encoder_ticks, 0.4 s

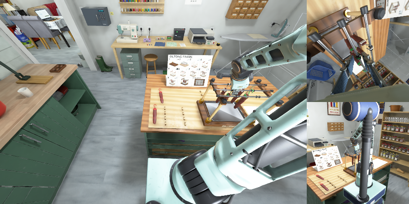R joints 64 17 38 115 -57 30 -64, 480 -346 283, 33 -48 -81, 91 -7 41, 31. Torso joints 445. Base. Camera -3 138 717, 65 2 -76, 3 -100 0
2771,2242,2481,3351,1396,2393,1321,31,445,0,0,2048

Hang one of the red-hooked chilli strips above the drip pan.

2795,2220,2509,3343,1464,2409,1267,31,445,0,0,2048
